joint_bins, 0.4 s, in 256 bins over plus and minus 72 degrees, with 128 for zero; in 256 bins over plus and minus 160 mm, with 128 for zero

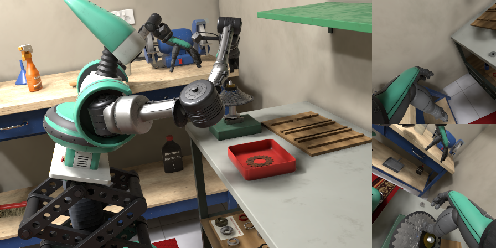R joints 117 42 -66 99 112 -82 -17, 510 -50 983, 0 0 -100, 18 98 0, 46, tips 23 17 124, 24 78 125, 6 78 125, -10 40 66, -22 39 60. L joints 83 82 -21 129 88 -98 42, 451 298 985, 0 -1 -100, -100 0 0, 96, tips 15 12 123, 21 -106 124, 4 -106 125, -13 -107 122, -28 -104 102. Torso joints 90. Base. Camera 109 -1364 1315, 18 93 -32, 97 -22 -12

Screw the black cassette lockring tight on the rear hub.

127 135 130 124 131 123 118 121 125 129 128 128 128 128 128 128 128 128 128 128 128 128 128 129 129 129 128 129 128 128 255 128 128 128 128 128 128 128 128 128 128 128 128 128 128 128 127 128 128 128
